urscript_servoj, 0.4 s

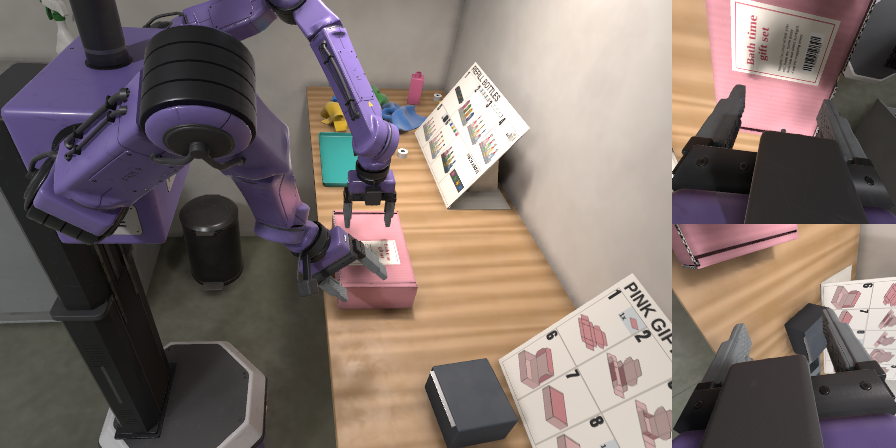R joints 141 22 20 139 19 54 -148, 465 -182 1018, 69 0 -73, 73 0 69, 80. L joints 120 5 42 90 -38 -59 -15, 506 31 984, 4 0 -100, -100 0 -4, 80. Torso joints 845. Base. Camera 341 -711 1632, 10 74 -66, 100 -6 7
servoj([2.4670, 0.3926, 0.3555, 2.4292, 0.3337, 0.9408, -2.5910]) # right
rq_move(38) # right
servoj([2.0915, 0.0872, 0.7288, 1.5760, -0.6638, -1.0232, -0.2550]) # left
rq_move(38) # left
set_torso([0.845])
set_base([0.000, 0.000, 0.0000])

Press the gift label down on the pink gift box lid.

servoj([2.6308, 0.2961, 0.2416, 2.3269, 0.6643, 0.5563, -2.6402]) # right
servoj([2.3369, 0.4085, 0.5962, 1.8758, -0.8126, -0.9625, -0.3374]) # left
set_base([0.000, 0.000, 0.0004])
